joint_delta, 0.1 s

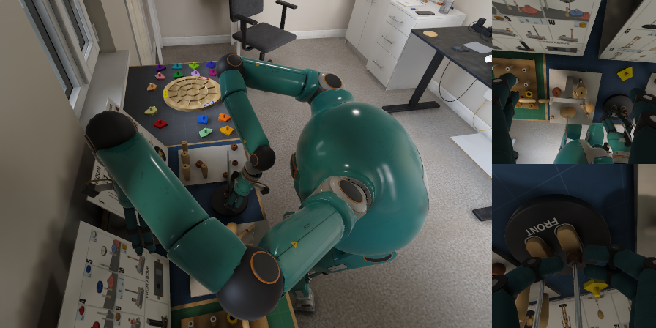R joints 135 23 -96 123 74 -79 43, 358 71 38, 38 2 -92, 2 100 3, 21, tips 0 -20 130, 12 18 130, -12 18 131. L joints 144 87 -89 93 -66 105 -31, 499 322 289, 0 0 -100, 36 -93 0, 126, tips 0 75 145, 12 -74 147, -12 -74 147. Torso joints 354. Base. Camera 258 621 822, 7 -68 -73, -99 -14 4

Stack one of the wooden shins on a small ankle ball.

R514503519513520490502508t500493500i500507500m500507500 L500501500501500500501500 B500500500
